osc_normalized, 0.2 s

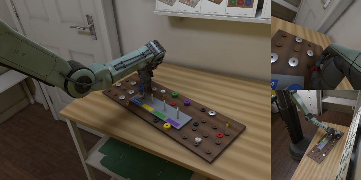R 687 169 825, 0 0 -100, 32 95 0, 7, tips 22 37 129, 24 72 131, 8 53 78, -13 50 70. Base. Camera 142 -632 1473, 43 70 -57, 80 -58 -12

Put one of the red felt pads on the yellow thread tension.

[-0.020, -0.034, 0.029, 0.000, 0.001, -0.028, 1.00, 0.000, 0.000, 0.000, 0.000, 0.000, 0.000, 0.000, 0.000, 0.000, 0.000, 0.000, 0.000, 0.000, 0.000, 0.000]
